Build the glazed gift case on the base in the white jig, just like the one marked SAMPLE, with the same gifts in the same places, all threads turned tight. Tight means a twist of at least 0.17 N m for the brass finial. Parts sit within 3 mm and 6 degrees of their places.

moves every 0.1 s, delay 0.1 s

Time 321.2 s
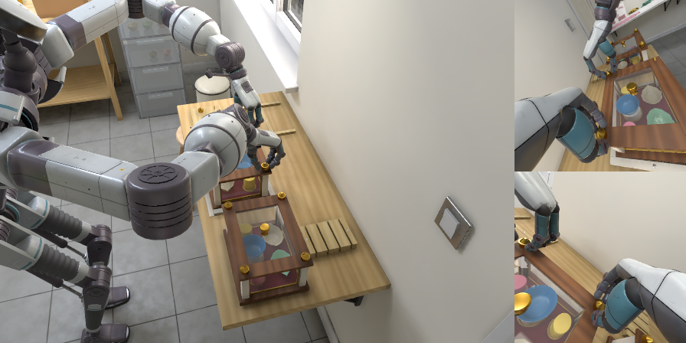C544 R505723492501600499590500544023t521536653i533579654m509580654e453638373 L490723548499600500429499570021t521464653i534422654m508422654e383640628

R501500499500475501500 L499499500500474499500m500503499e498486499
R500502498500476501500 L499501500500474500500e498506502
R501501499500476501500 L499501500500474500500m500503499e498521504
R501498500501475500500 L500500501501472500500e501521502
R500500500501474500500 L499500501501471499500m501504499
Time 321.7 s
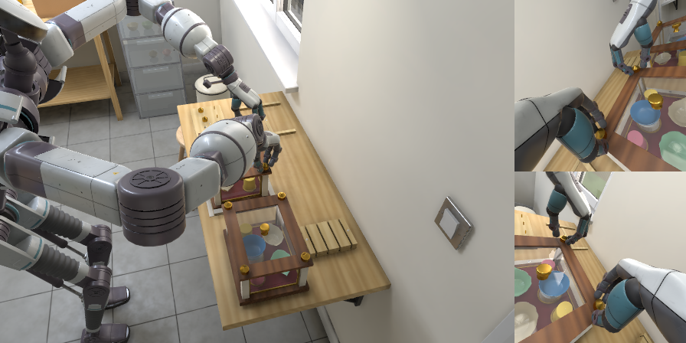C544 R505723492500600500560500580024t521536653i533581655m509580654e450636368 L490723547499600499404499529022t521464653i534422654m508422654e381638629

R501500499500473501500e501517498 L500500500501471499500m500505499
R500501499500472501500e503537499 L500500500500470499500m500505499
R500501500500470501500 L500500499500468500500i499502499m500505499
R500503499500468501500 L499501500501466500500i499502499e523500484
R501499501500465501500e507534515 L500500499501462500500i499502500
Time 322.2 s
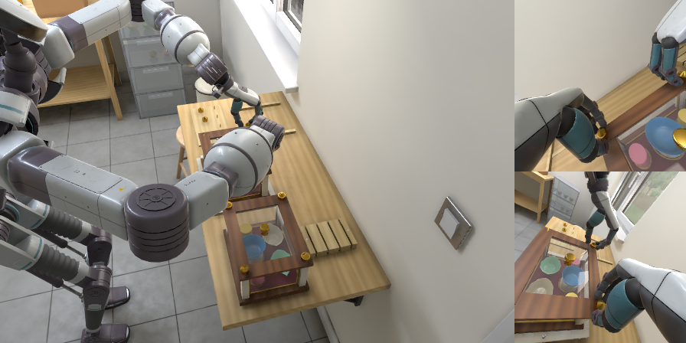C544 R505723492501600500512500599024t521536653i533580655m509580654e451647368 L490723548500600498404500473021t521464653i534421654m508425654e386643626

R500500500500461501500 L500500499501458500500i499503500
R499503499499457501500 L500501498501454501500m500501499e537503470
R500500501499454501500 L501500499502451501500
R500500501499452501500 L500500499502450501500i500503499m500500499e539507462
R500500501499452501500 L500501498502450501500i500503499e536496461
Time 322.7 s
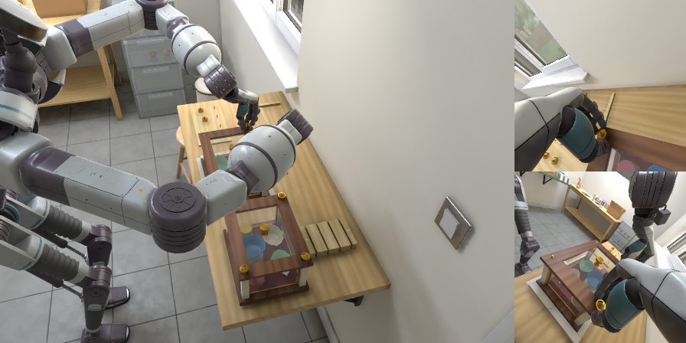C544 R505723491501600501440500580024t521536653i533580655m509580654e457660381 L490723547501600498454498411020t521464653i533422655m508426653e402645613

R499500501499458501500 L500501498502456501500m500499500e531480462
R499501501498467501500e510493539 L500501498502466501500m500499501e523472466
R499501500498479501500 L500499499502478500500m500498501e515476476
R499500500499490500500 L500499500501490500500
R499500500499497500500
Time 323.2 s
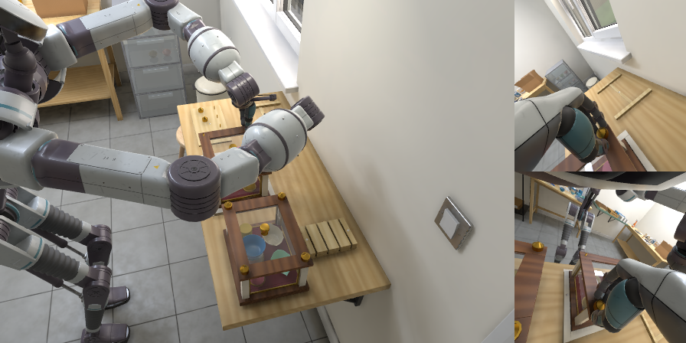C544 R505723491500600501406499533024t521536654i533580655m509580654e463660401 L490724547501600499513499401020t521464653i534422654m508425654e415637596

hold
hold
Rt500501500i500495500m500497501 L500500500500501500500t500498501i500499500m501502501
R500500500500501500500i500494500m500496501 Lt500496501m501503501
R500501500500502500500i500494500m500495500 L500500500500502500500t500496500m500504500
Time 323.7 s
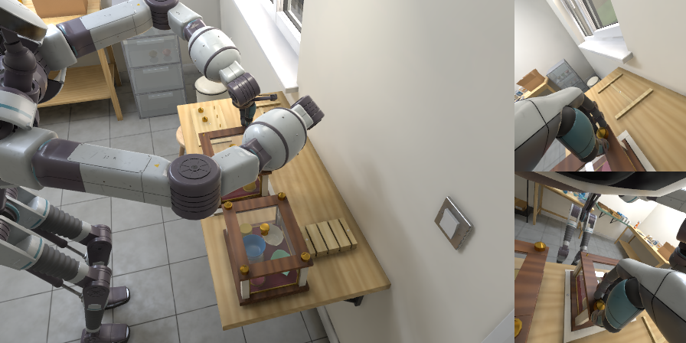C544 R505723491500600501405500532022t521536654i533578655m509579655e463659403 L490724547501600499513499401020t521463653i534422654m509425654e416636596

R500501499500503500500i500494500m500494500 L500500500500503500500t500494500i500499500m500506500
R500500499500504500500i500494500m500494500 L500500500500503500500t500496499i500501500m500502499
R500500500500506500500t500504499i500498499m500498499 L500500500501505500500t501492498i500504499m500502498
R500500500500512500500t501510497i499497498m499496497 L501500500501512500500t501490497i499505499m499503498
R500500500500521500500t501515496i499496497m499494496e495499478 L501500501500521500500
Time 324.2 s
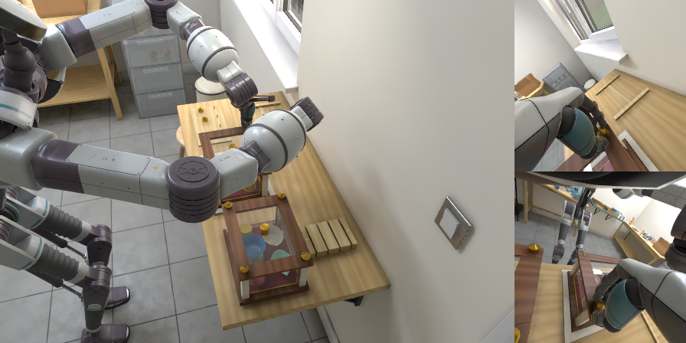C544 R505724491500600500409500541017t521536654i534572655m510575655e462660401 L489724547501600500505500400015t521460653i534422654m509428654e415636596

R500500500501532500500t502516496i499494498m499493497 L500499501499534500500t501489497i499505499m500504499e482488520
R499500500501541500500t501514496 L500499501499544499500t501488497i499506499m500504499
R499499500501546500500e484495451 L500499501499549499500t501487496i499507498m500505498e468489533
R500500500501547500500 L500499501499549499500
R500500500502544499500e483487457 L500500500499547499500t501487496i499508498m500506498e463496532
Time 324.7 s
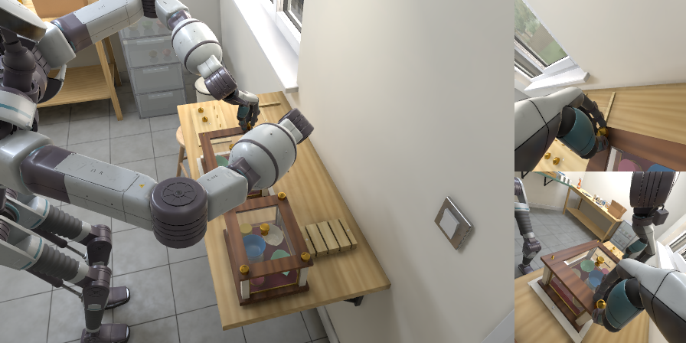C544 R505724491500600499455501589014t522539653i534572654m509575655e458659383 L489724547500600500438500422013t521459653i533422655m508429654e405631608

R500500500502541499500 L500499500499544499500
R500499500502537499500e488480474 L500499500499539499500e469500525
R500499500502533499500 L500500499498535499500
R500500499501530499500 L499500498498532500500
R500499499501528500500 L499499498498531500500i499510497e483497511
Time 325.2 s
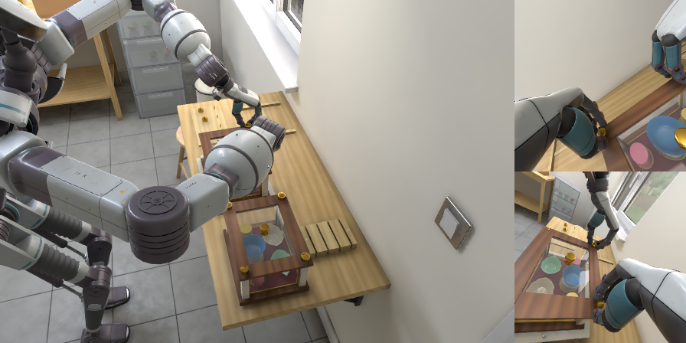C544 R505724492500600500523500597014t522539653i534572654m509575655e451650368 L490724548500600501401501484012t521457653i534421655m509429654e389630622

R500499499501527500500e496494493 L499500498499530500500e489487506
R500499499501527499500e497512494 L499500497499529500500
R500500499500527499500e498524495 L498500497499528501500
R500500499500525500500t500512497m500492496 L498500497498526501500
R500500499500523500500 L498500497499525501500e497509504
